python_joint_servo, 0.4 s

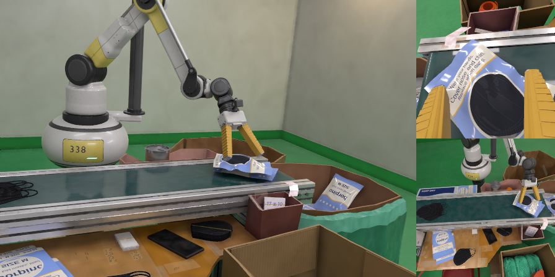R joints -61 43 148 -27 61 -134, 444 536 176, 58 23 -78, 38 -93 0, 111. Torso joints 21. Camera 1680 112 542, -95 22 -23, 21 97 8
arm.servo_j([-1.066, 0.758, 2.575, -0.471, 1.062, -2.337])
arm.gripper.move(0.111)
torso.move(0.021)

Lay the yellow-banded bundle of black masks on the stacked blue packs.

arm.servo_j([-1.060, 0.716, 2.539, -0.468, 1.058, -2.342])
